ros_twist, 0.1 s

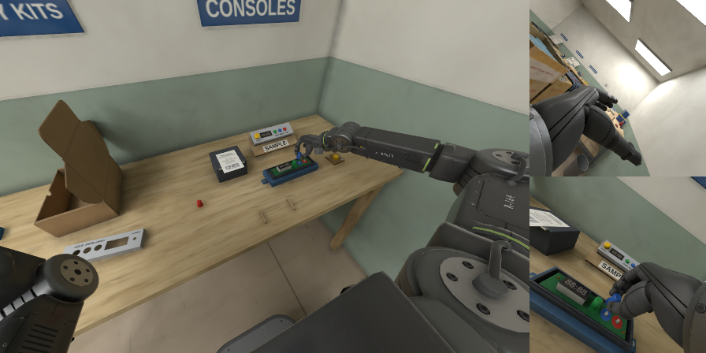R 559 -386 884, 24 19 -95, 97 5 25, 9, tips 13 28 104, 19 48 105, 6 52 105, -8 36 49, -18 34 44. L 363 504 1298, 70 70 14, 72 -68 -17, 81, tips 13 10 103, 18 -89 104, 3 -89 105, -11 -90 102, -24 -88 86. Base. Head -25 45. Camera 127 -36 1308, 64 -30 -71, -42 -91 0

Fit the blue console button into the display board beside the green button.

right_twist: {linear: {x: 0.001, y: -0.001, z: -0.032}, angular: {x: 0.00, y: 0.00, z: 0.00}}
right_gripper: {position: 0.000}
right_thumb: {thumb_x: -0.002, thumb_y: -0.017, thumb_z: 0.009}
right_index: {index_x: 0.000, index_y: 0.000, index_z: 0.000}
right_middle: {middle_x: -0.008, middle_y: 0.010, middle_z: 0.003}
right_ring: {ring_x: 0.000, ring_y: 0.000, ring_z: 0.000}
right_little: {little_x: 0.000, little_y: 0.000, little_z: 0.000}
left_twist: {linear: {x: 0.000, y: 0.000, z: 0.000}, angular: {x: 0.00, y: 0.00, z: 0.00}}
left_gripper: {position: 0.081}
left_thumb: {thumb_x: 0.000, thumb_y: 0.000, thumb_z: 0.000}
left_index: {index_x: 0.000, index_y: 0.000, index_z: 0.000}
left_middle: {middle_x: 0.000, middle_y: 0.000, middle_z: 0.000}
left_ring: {ring_x: 0.000, ring_y: 0.000, ring_z: 0.000}
left_little: {little_x: 0.000, little_y: 0.000, little_z: 0.000}
cmd_vel: {linear: {x: 0.000, y: 0.000}, angular: {z: 0.00}}
head: {pan: 0.00, tilt: 0.00}
